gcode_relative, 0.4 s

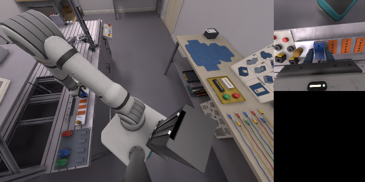R 532 72 50, 0 0 -100, -68 74 0, 38. Base. Camera -39 96 734, 28 -40 -87, -82 -57 0

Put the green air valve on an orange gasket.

G91 G1 X-4.2 Y6.6 Z57.9
